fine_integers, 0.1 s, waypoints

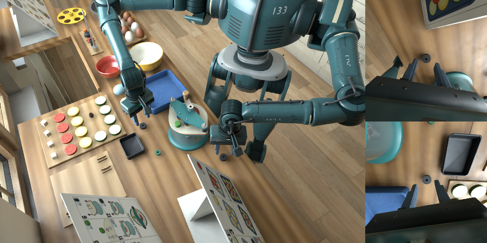R 415 -310 56, 0 0 -100, 92 -38 0, 42. L 436 23 57, 0 0 -100, 34 -94 0, 42. Base. Camera 921 92 869, -54 -25 -80, -38 92 -3
41480,-30981,5600,26102,17442,-27,4235,43560,2326,5726,-30933,-5439,-70,4167,0,0,0

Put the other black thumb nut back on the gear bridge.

41701,-30949,4500,25995,17578,12,4235,43539,2228,4627,-30894,-5567,-19,4167,44,19,6
